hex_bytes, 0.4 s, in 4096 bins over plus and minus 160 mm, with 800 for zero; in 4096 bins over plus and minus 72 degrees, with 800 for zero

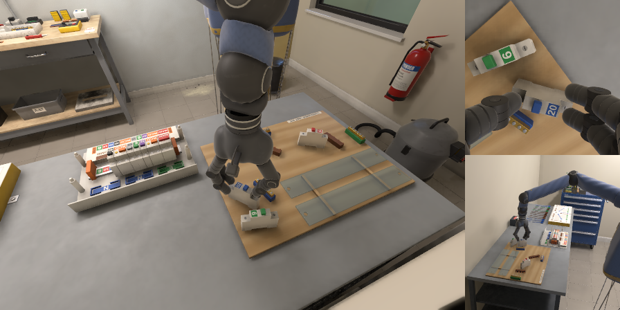R 10 393 284, 0 100 0, -95 0 32, 47, tips 0 -35 176, 15 34 177, -15 34 177. Base. Camera 1337, -2 71 70, 100 3 0

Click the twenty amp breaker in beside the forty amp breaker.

800802858800800800AA38007D580E80081B80E80081D80E800800800
